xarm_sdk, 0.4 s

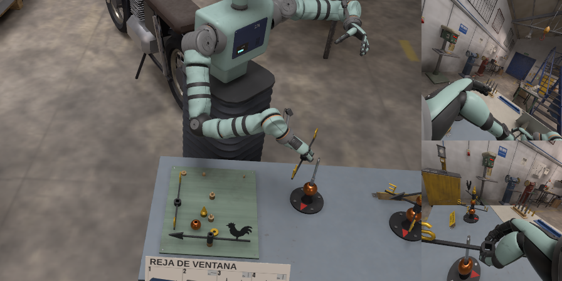R 549 -174 1035, 0 50 -86, 100 -1 0, 22, tips 13 22 104, 20 56 106, 6 57 105. L 452 118 1322, 13 -94 -31, -99 -13 -3, 81, tips 13 10 103, 18 -89 104, 3 -89 105. Base. Camera 1112 -1195 2124, -52 51 -68, 67 74 4
right.set_servo_cartesian([549.5, -174.2, 1035.3, -179.9, -30.2, 89.3])
right.set_gripper_position(231)
right.move_thumb(12.8, 21.9, 104.4)
right.move_index(20.4, 55.5, 105.5)
right.move_middle(5.9, 57.2, 104.9)
left.set_servo_cartesian([452.3, 118.5, 1321.7, -175.1, -72.1, -87.2])
left.set_gripper_position(850)
left.move_thumb(12.7, 10.3, 103.3)
left.move_index(17.8, -89.0, 104.3)
left.move_middle(3.4, -89.5, 105.3)
base.move(0.0, 0.0, 0.0)

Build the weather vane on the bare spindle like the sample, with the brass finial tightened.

right.set_servo_cartesian([572.3, -139.9, 1032.7, -179.8, -30.2, 87.8])
right.set_gripper_position(73)
right.move_thumb(15.0, 37.9, 100.2)
right.move_index(19.1, 47.1, 103.3)
right.move_middle(5.5, 49.6, 102.1)
left.set_servo_cartesian([452.1, 118.6, 1321.8, -174.8, -72.0, -87.5])
base.move(0.1, 0.0, 0.0)
